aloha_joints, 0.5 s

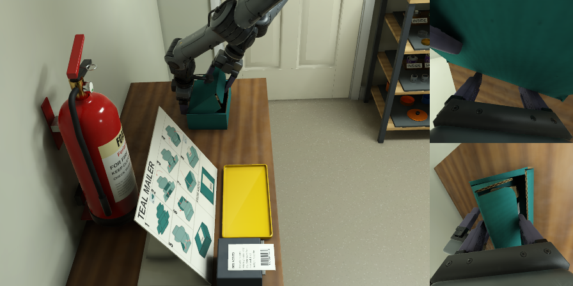R joints 11 25 -66 92 6 -55 -31, 401 -56 111, 48 12 -87, -87 -6 -49, 69. L joints 45 0 -82 31 -39 -10 107, 509 -12 56, 12 -33 -94, -3 94 -34, 80. Torso joints 763. Base. Camera 99 1301 1025, 18 -74 -65, -98 -18 -7
[0.786, 0.001, -1.426, 0.549, -0.681, -0.180, 1.874, 0.85, 0.199, 0.444, -1.147, 1.601, 0.107, -0.961, -0.538, 0.74, 0.763, 0.000, 0.000, 0.000]

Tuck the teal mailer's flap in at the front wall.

[0.786, 0.001, -1.428, 0.552, -0.687, -0.178, 1.871, 0.85, 0.168, 0.350, -0.917, 1.515, -0.242, -1.014, -0.460, 0.81, 0.762, 0.000, 0.000, 0.000]
